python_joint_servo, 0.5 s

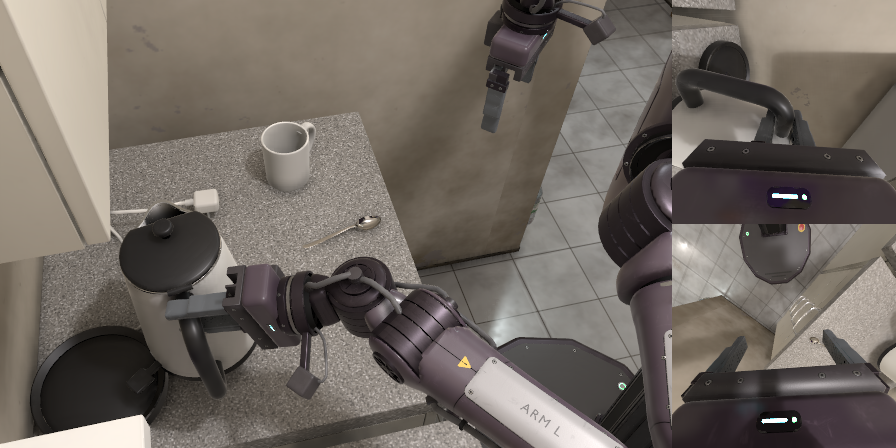R joints 146 11 -100 116 -63 49 -158, 306 38 267, 0 0 -100, 0 100 0, 110. L joints 104 119 -112 132 -9 -44 4, 478 524 223, 84 47 -27, 20 21 96, 24. Torso joints 720. Camera 129 758 865, 34 -53 -78, -85 -53 0
right.servo_j([2.550, 0.197, -1.750, 2.021, -1.093, 0.861, -2.759])
right.gripper.move(0.110)
left.servo_j([1.823, 2.072, -1.952, 2.303, -0.154, -0.776, 0.075])
left.gripper.move(0.024)
torso.move(0.720)

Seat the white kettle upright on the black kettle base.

right.servo_j([2.543, 0.200, -1.749, 2.033, -1.088, 0.848, -2.750])
left.servo_j([2.055, 1.793, -2.137, 2.100, -0.338, -1.188, 0.377])
left.gripper.move(0.000)
torso.move(0.724)
